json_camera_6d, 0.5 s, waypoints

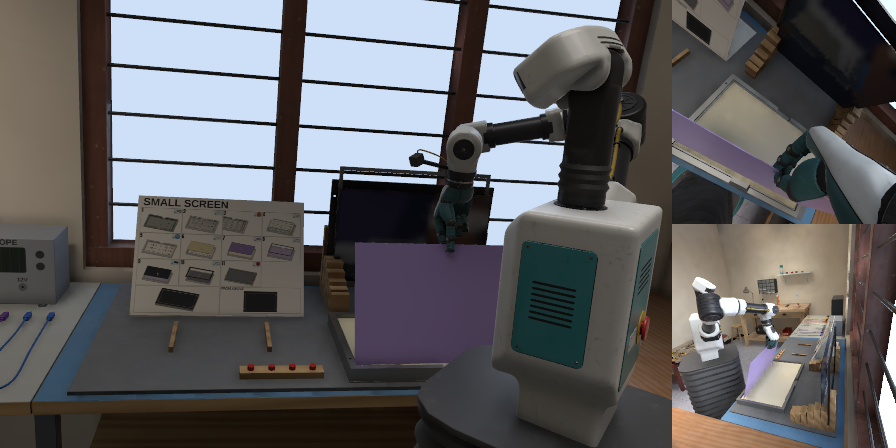R 247 51 1274, 3 97 -26, -14 26 96, 0, tips 15 40 124, 23 51 126, 6 52 124, -10 43 56, -22 42 51. Base. Camera 1433, 8 -96 -25
{"arm": {"position": [0.247, 0.051, 1.274], "rotation": [-0.990, -0.006, -0.139, -0.136, 0.259, 0.956], "gripper": 0.000, "thumb": [0.015, 0.040, 0.124], "index": [0.023, 0.051, 0.126], "middle": [0.006, 0.052, 0.124], "ring": [-0.010, 0.043, 0.056], "little": [-0.022, 0.042, 0.051]}, "base": [0.000, 0.000, 0.000]}

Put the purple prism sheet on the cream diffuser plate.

{"arm": {"position": [0.250, 0.056, 1.284], "rotation": [-0.990, -0.008, -0.139, -0.136, 0.260, 0.956], "gripper": 0.000, "thumb": [0.018, 0.053, 0.119], "index": [0.022, 0.044, 0.123], "middle": [0.006, 0.049, 0.123], "ring": [-0.010, 0.043, 0.055], "little": [-0.021, 0.042, 0.051]}, "base": [0.000, 0.000, 0.000]}
